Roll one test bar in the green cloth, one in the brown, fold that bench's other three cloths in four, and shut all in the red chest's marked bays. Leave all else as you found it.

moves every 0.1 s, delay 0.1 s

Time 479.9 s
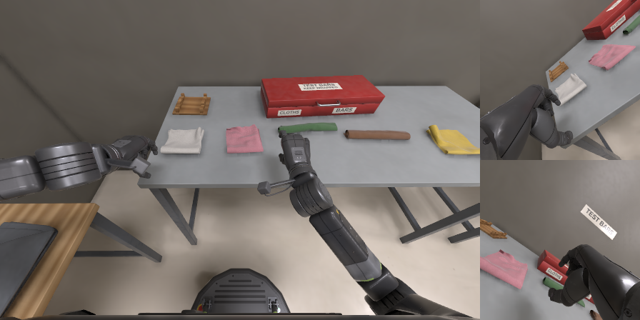C550 R533605351497567574497425567032t515515624i515579625m506544574r490540566l479539559e586627249 L434602331502598521494521402040t515491624i515416625m506456574r490460566l479461559e365548256 E500549

hold
hold
hold
R502501501
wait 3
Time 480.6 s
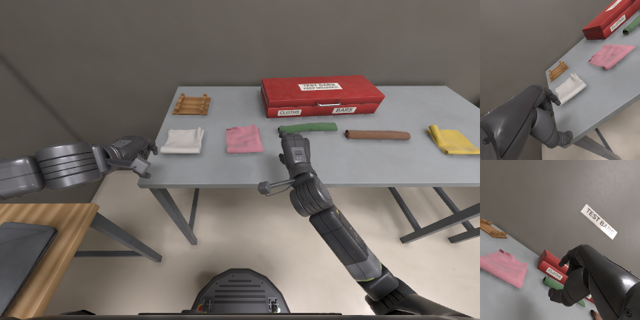C550 R533605351497567574497426567032t515515624i515579625m506544574r490540566l479539559e586627249 L434602331502598521494521402040t515491624i515416625m506456574r490460566l479461559e365548256 E500549

Rt500499500i500501500m500500501
Rt500493501i501508501m499501512r500499505l500499501
Rt500484501i503516501m498514535r499502527l501498515
Rt500478499i505522499m498537546r497528550l499510538
Rt501481497i505515498m499557535r497561547l493542546
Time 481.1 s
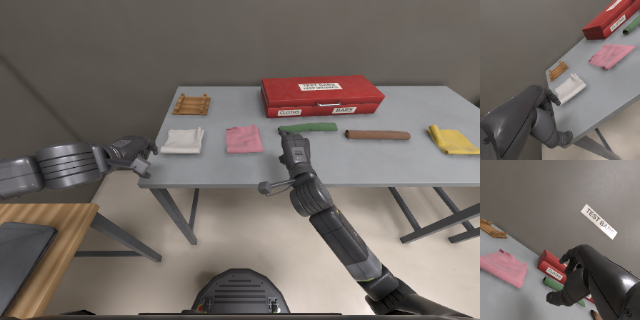C550 R533605351497567574497426567054t515503625i517592627m505550601r490539585l480536570e586627249 L434602331502598521494521402040t515491624i515416625m506456574r490460566l479461559e365548256 E500549

Rt500489498i503509498m500541515r499559525l492562526
Rt500495499i501504499m500523501r500533504l495549504
Rm500511499r500514498l499526493
Rr500507499l500510495
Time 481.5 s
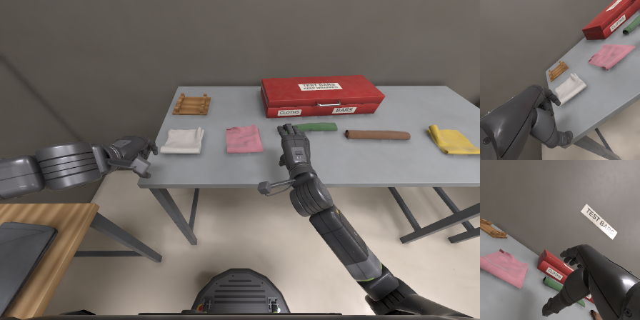C550 R533605351497567574497426567096t515488623i521606624m504601625r488600622l472598606e586627249 L434602331502598521494521402040t515491624i515416625m506456574r490460566l479461559e365548256 E500549

hold
B502498500
B507493500
B514485500
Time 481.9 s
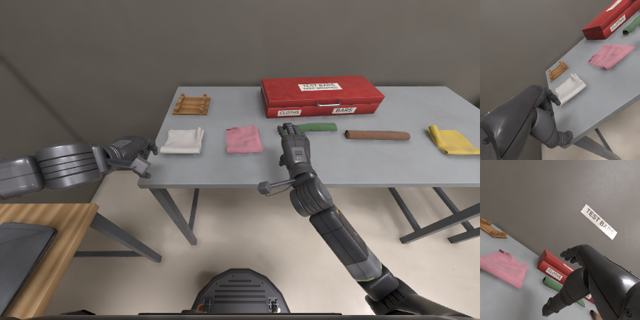C550 R533605351497567574497425567096t515488623i521606624m504606625r488607622l472603603e586627249 L435602331502598521494521402040t515491624i515416625m506456574r490460566l479461559e365548256 E500549

B521476500
B527469501
L504500503 B533463501
B538458500
